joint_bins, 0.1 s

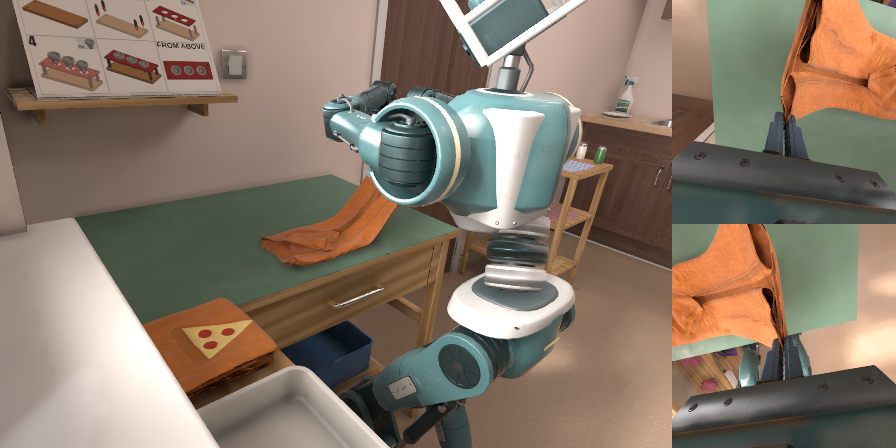R joints 83 43 -74 128 93 -101 86, 334 -136 175, 0 1 -100, -2 -100 -1, 4. L joints 89 -17 -79 50 82 -99 -116, 480 -140 173, -1 1 -100, 3 100 1, 5. Torso joints 351. Base. Camera -417 781 516, 69 -60 -39, -63 -77 7

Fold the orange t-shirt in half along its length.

138 128 127 126 137 128 128 0 133 127 131 126 130 124 128 14 126 128 128 128
